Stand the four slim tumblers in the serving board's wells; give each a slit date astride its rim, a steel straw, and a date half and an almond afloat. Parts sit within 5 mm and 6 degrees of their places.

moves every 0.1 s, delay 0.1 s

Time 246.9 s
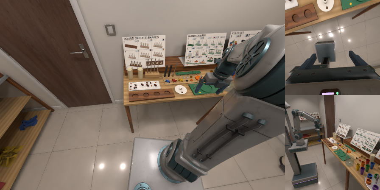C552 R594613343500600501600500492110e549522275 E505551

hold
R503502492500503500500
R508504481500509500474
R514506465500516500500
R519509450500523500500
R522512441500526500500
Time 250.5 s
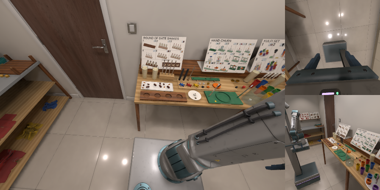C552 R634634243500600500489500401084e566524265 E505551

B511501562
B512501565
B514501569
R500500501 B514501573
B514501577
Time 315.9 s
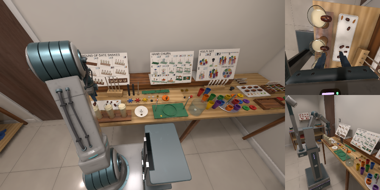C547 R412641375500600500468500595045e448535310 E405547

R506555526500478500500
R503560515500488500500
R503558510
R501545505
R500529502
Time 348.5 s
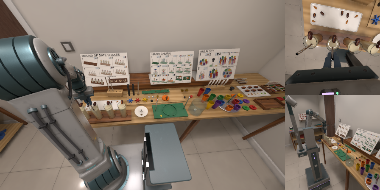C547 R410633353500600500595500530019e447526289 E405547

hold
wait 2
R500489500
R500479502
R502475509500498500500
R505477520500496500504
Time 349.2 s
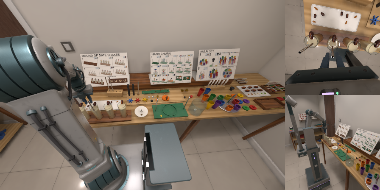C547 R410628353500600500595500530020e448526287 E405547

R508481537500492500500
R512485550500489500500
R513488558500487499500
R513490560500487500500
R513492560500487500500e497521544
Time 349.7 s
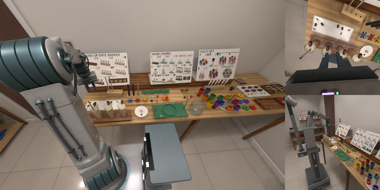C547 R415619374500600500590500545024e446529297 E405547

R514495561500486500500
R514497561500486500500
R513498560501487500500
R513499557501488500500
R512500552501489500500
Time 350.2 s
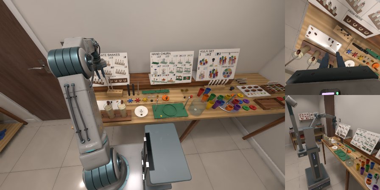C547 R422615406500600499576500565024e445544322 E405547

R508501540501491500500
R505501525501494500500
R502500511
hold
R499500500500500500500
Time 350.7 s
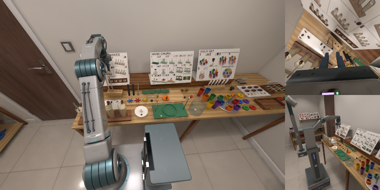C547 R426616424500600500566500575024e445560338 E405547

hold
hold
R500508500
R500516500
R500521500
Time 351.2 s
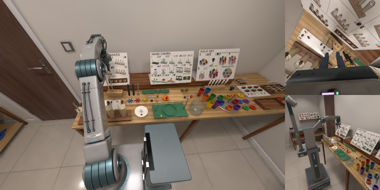C547 R426617424500600500566500575024e445560339 E405547

R500521500
R500521500
R500521500
R500520499
R500519499
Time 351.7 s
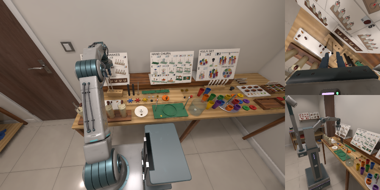C547 R426628424500600500566500575024e445561339 E405547

R500517500
R500515500
R500509500
R500502500500500500496
hold
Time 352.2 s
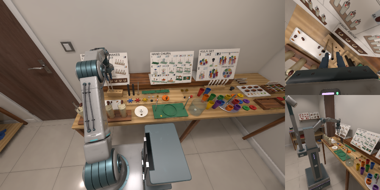C547 R426637424500600500566500575024e445562340 E405547

R500500500500500500496
hold
R500500500500500500496
hold
R500500499500500500497
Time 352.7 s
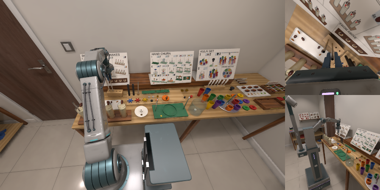C547 R426637424500600500566500575012e445562340 E405547

hold
R500500500500500500497
hold
hold
hold
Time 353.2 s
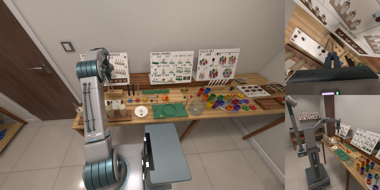C547 R426637424500600500566500575007e445562340 E405547

R500490500
R500480500
R500473500
R500469498
R502461490500503500500
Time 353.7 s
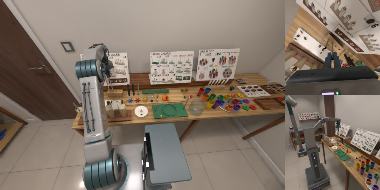C547 R426628424500600500566500575007e445561339 E405547

R504455479500507500500
R506455465500511500500
R507460455500515500500
R508464449500516500500
R509467446500516500500
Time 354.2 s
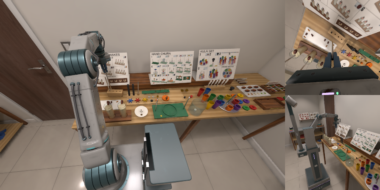C547 R429606408500600500579500562007e447545325 E405547

R509471444499516500500
R509475443499516500500
R508481441499516500500
R507487439499516499500
R507495441499515499500
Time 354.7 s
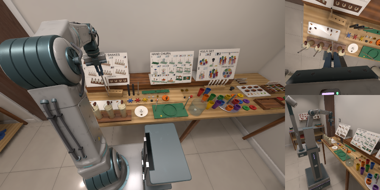C547 R433593378500600500593500536007e452528295 E405547

R506502446499513500500
R504505460499510500500
R502505474499507500500
R500504489
R500502497500501500500
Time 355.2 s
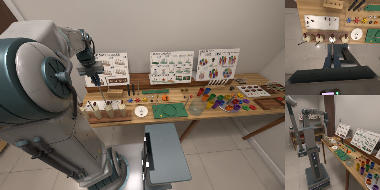C547 R436594356500600500598500518007e460522273 E405547

R500500500
hold
R500501500
R500511500
R500522499
R499533499
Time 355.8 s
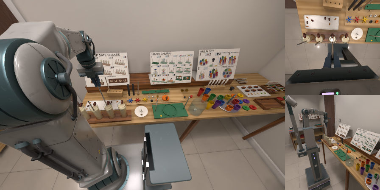C547 R436596356500600500598500518007e460522273 E405547

R499538499
R500541499
R500542499
R500542499
R500539500
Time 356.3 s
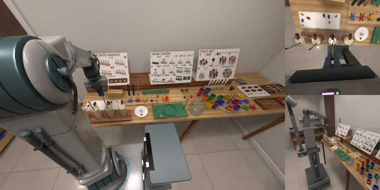C547 R435616355500600500598500518007e458523278 E405547

R500530500
R500520499
R500511499
R500507500
R500505501
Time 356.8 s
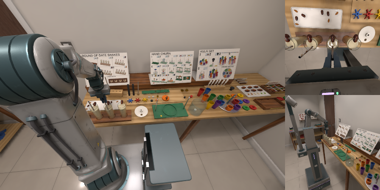C547 R436631355500600500598500518007e455524284 E405547

R500504500e502501504
R500503499
R501501500500500500513
R500500500
hold
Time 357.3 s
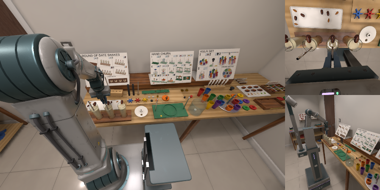C547 R435633355500600500598500518012e455525285 E405547

hold
hold
hold
R500489500
R500479501
R498477509
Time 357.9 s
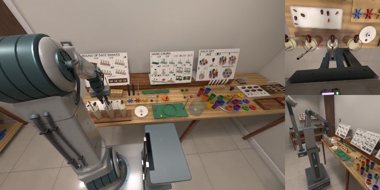C547 R436631355500600500598500518020e456524284 E405547

R495481520500500500504
R490487537
R487491550
R485494557
R485494559
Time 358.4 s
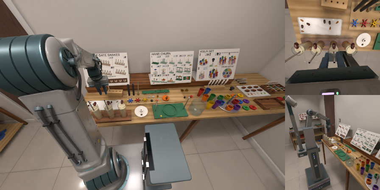C547 R432622370500600500598500518024e452527293 E405547

R485493559e487524547
R485493559e489528548
R485494559
R485494558
R486494555
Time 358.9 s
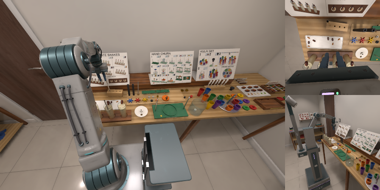C547 R424618401500600499598500518024e445541318 E405547

R487495550
R490497538
R494498524
R497498511
hold
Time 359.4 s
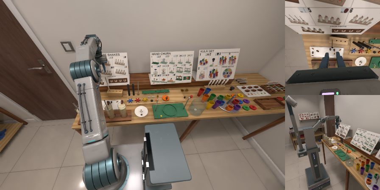C547 R418616423500600499598500518024e440563339 E405547

hold
R500499500
hold
R500501500
R500508500
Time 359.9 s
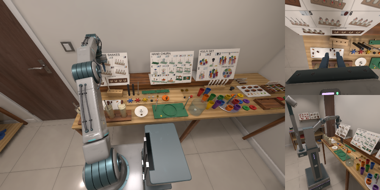C547 R417616425500600500598500518024e440564340 E405547

R500516500
R500520500
R501521500
R501521499
R500521499
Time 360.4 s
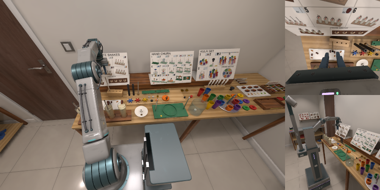C547 R418624425500600500598500518024e440564340 E405547

R500520500
R500520500
R501518500
R500515500
R500509500
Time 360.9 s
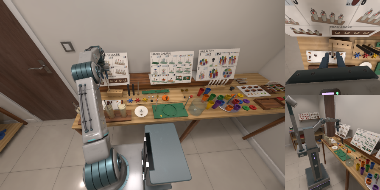C547 R418634425500600500598500518024e439565340 E405547

R500503500500500500496
hold
R500499499500500500496
hold
R500500500500500500496
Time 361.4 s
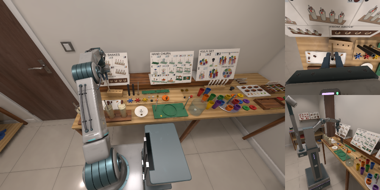C547 R418637424500600500598500518016e439565340 E405547

hold
R500500500500500500497
hold
R500500500500500500497
hold
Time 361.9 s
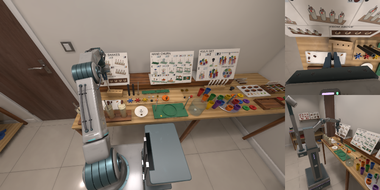C547 R418637424500600500598500518008e439565340 E405547

hold
hold
R500490500
R500480500
R500473500
R501470498
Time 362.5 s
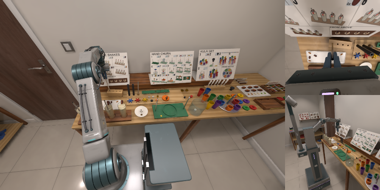C547 R418633425500600500598500518007e439564340 E405547

R505462493500501499500
R510454485
R516453474500502500500
R522456465
R525460460500503500500
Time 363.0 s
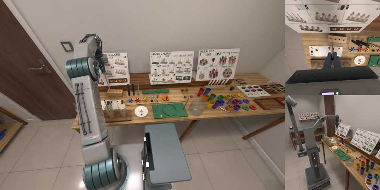C547 R422612418500600500599500516007e442555333 E405547

R527463457500503500500
R528469455499502500500
R530474453499502500500
R531483450499503500500
R532490448500503500500
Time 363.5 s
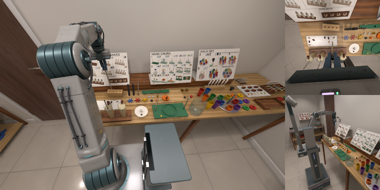C547 R436594396500600500599500512007e450534309 E405547

R533496448500502500500
R533500449499502500500
R531504451499502500500
R528506456499502500500
R521506466499502500500
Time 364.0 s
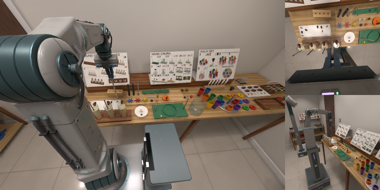C547 R453592369499600501600500507007e460523281 E405547

R514505479
R506503491
hold
hold
hold
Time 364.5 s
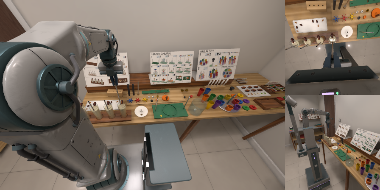C547 R460594358499600500600501506007e463522272 E405547

R500511499
R500523499
R500533499
R501538499
R501541499
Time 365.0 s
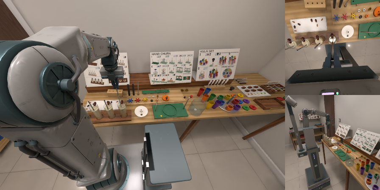C547 R460603358500600500600500506007e462522273 E405547

R500542500
R500542500500500499500
R500539500
R500530499500500500500
R500520499
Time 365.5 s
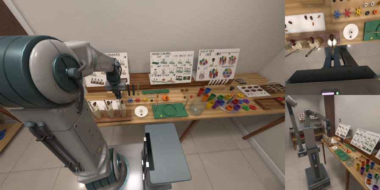C547 R460625358500600499600500506007e460523282 E405547

R500512500
R500507500
R500505500
R500504500
R500503500
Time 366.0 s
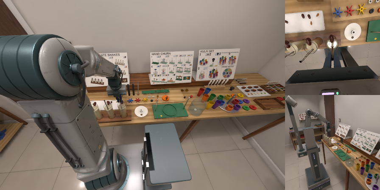C547 R460632358500600499600500505007e459524285 E405547

R500501500500500500513
hold
hold
hold
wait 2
R500490500
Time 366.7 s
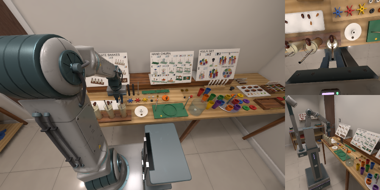C547 R460633358500600499600500505020e459524286 E405547

R499479501
R495473505
R489476512500499500500
R478487526499498500500e496504518
R468500537498498500500
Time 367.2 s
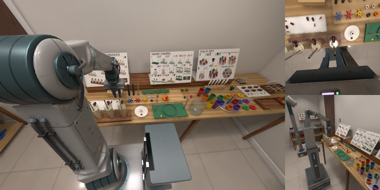C547 R458623360500600500600500506020e459524283 E405547

R467518540498498500500
R468532536499497500500
R472542531500497500500
R475548528500497500500
R478551526499497500500
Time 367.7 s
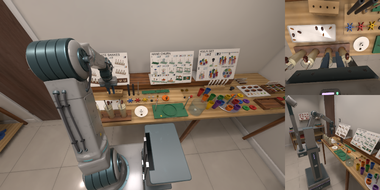C547 R440636380501600496599500511020e452532305 E405547

R480552524499497500500
R480553523499497500500
R480553522500497500500
R481550521500497500500
R484545519500498500500e490535530
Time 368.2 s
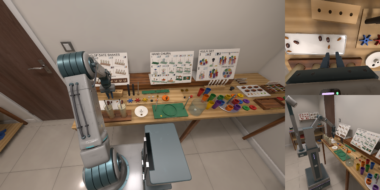C547 R429664393501600494599500516020e443548327 E405547

R488534515500499500500e494527522
R493522509500499500500
R497510504
R499503501
hold
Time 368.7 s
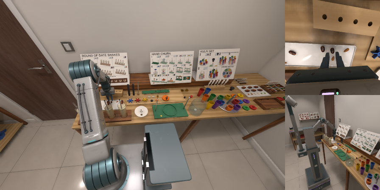C547 R425677398501600493598500518020e439561338 E405547

hold
hold
R500506500500499500500
R501513500500498500500
R501515500
